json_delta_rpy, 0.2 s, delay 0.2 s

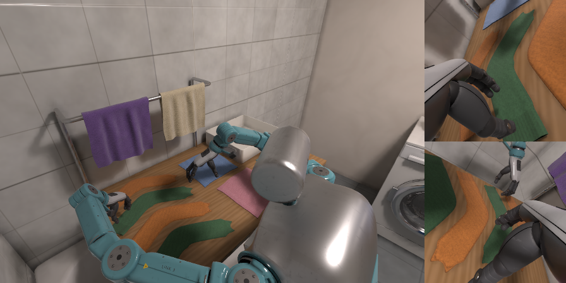R 525 -43 162, 0 0 -100, 59 81 0, 96, tips 15 -12 123, 21 106 124, 4 106 125. L 707 259 62, 0 0 -100, -43 90 0, 54, tips 15 -12 124, 21 -81 125, 4 -82 125. Base. Camera 30 456 762, 57 -64 -51, -75 -66 -1

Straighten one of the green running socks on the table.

{"right": {"position": {"x": 18.8, "y": 2.9, "z": -7.7}, "grip": 0.73, "thumb": {"thumb_x": 0.2, "thumb_y": 8.4, "thumb_z": 0.1}, "index": {"index_x": -0.1, "index_y": -8.2, "index_z": 0.3}, "middle": {"middle_x": 0.0, "middle_y": -6.6, "middle_z": 0.0}}, "left": {"position": {"x": 1.9, "y": 0.7, "z": -0.9}, "rotation": {"roll": -0.5, "pitch": 0.0, "yaw": -0.5}}}
